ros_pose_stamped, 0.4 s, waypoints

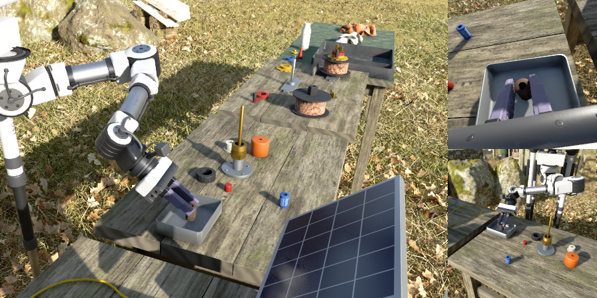R 753 -210 47, 80 -11 -59, -15 -99 -1, 22. Camera 865 -1024 612, -5 89 -45, 99 8 6
pose: {position: {x: 0.7529, y: -0.2097, z: 0.0474}, orientation: {x: 0.890, y: -0.070, z: 0.450, w: 0.029}}
gripper: {position: 0.0225}

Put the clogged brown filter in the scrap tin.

pose: {position: {x: 0.7531, y: -0.2097, z: 0.0380}, orientation: {x: 0.890, y: -0.070, z: 0.449, w: 0.029}}
gripper: {position: 0.0147}
